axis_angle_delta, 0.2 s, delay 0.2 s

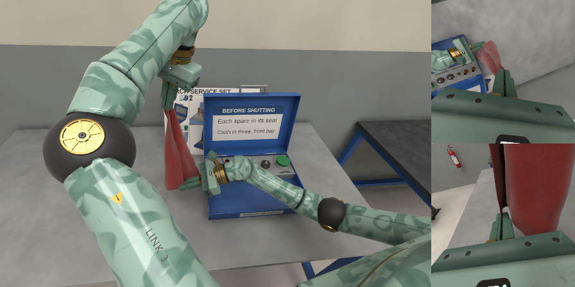R 530 247 113, 15 92 -35, 99 -15 1, 2. L 573 261 410, 9 24 -97, 62 74 24, 2. Base. Camera 129 284 688, 69 -24 -69, -29 -96 5

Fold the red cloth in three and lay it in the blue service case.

right position: -0.5 -7.0 3.5; rotation: -0.99 0.02 -0.12 12.1; gripper: 0.0
left position: 0.5 -0.4 1.4; rotation: -0.49 -0.24 0.84 12.3; gripper: 0.0
